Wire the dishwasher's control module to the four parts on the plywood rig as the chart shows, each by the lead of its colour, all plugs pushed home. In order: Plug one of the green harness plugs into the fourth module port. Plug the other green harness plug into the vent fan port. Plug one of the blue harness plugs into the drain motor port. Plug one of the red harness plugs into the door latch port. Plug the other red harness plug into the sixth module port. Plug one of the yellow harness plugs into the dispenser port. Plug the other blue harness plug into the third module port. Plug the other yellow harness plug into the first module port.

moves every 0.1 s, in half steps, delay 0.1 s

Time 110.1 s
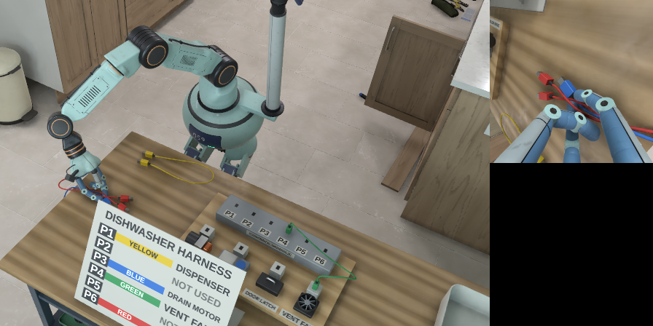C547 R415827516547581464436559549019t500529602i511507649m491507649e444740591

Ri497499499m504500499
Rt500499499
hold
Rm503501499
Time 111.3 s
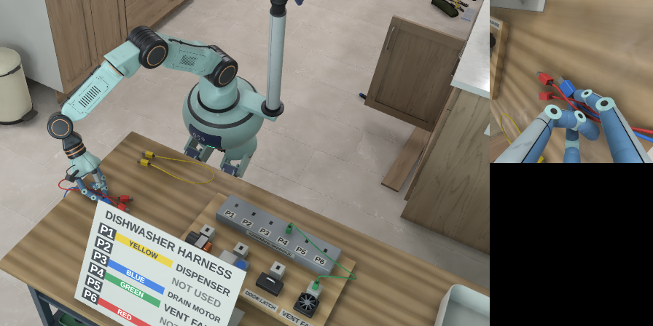C547 R415827516547581464436559549018t500528602i511507649m491507649e444740591

hold
Rm516493489
Rm521494486
Rt500500501
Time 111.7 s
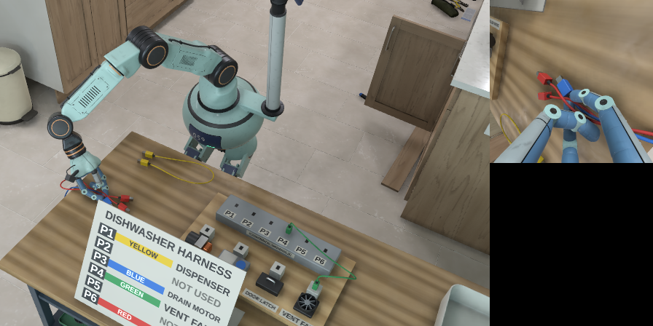C547 R415828516547581464436559549014t500528601i509501646m493500646e444740591

Rm520496488
Rm518496489
hold
hold
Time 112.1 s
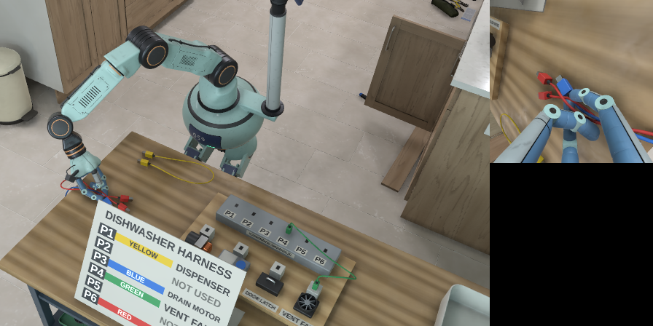C547 R415828516547581464436559549013t500528602i510500645m494499645e444740591

hold
hold
hold
hold
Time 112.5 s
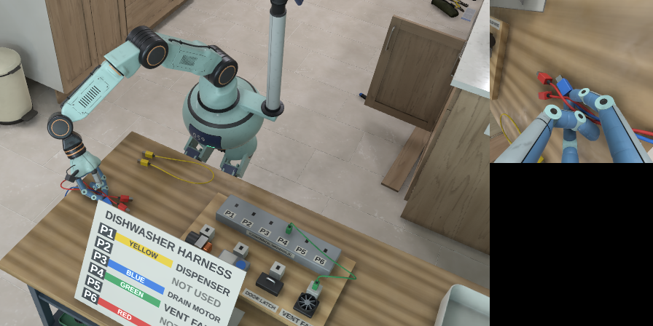C547 R415827516547581464436559549013t500528602i510500645m494499645e444740591

hold
hold
hold
hold
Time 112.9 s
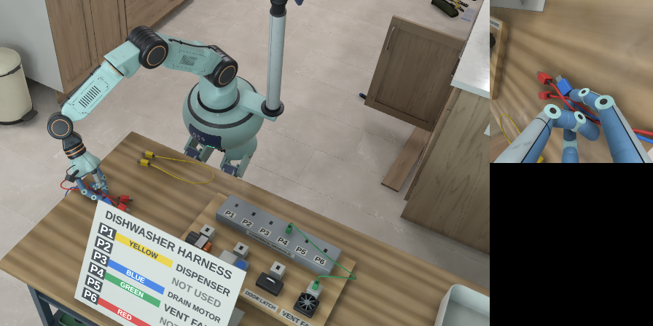C547 R415828516547581464436559549013t500528602i510500645m494499645e444740591

hold
hold
hold
hold
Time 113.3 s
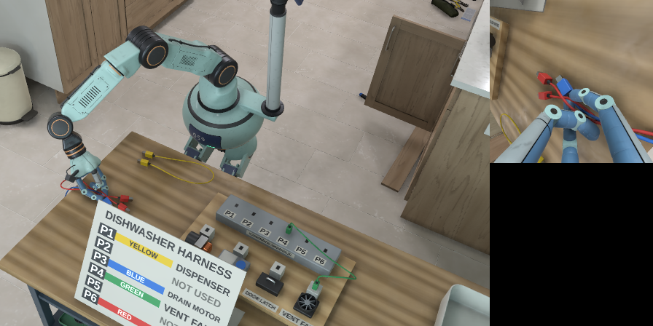C547 R415828516547581464436559549013t500528602i510500645m494499645e444740591

hold
hold
hold
hold
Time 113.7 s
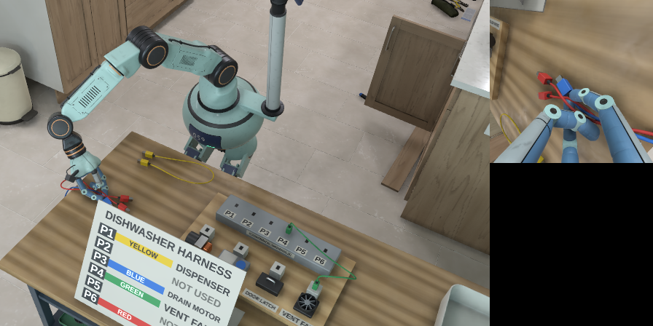C547 R415828516547581464436559549013t500528602i510500645m494499645e444740591

hold
hold
hold
hold
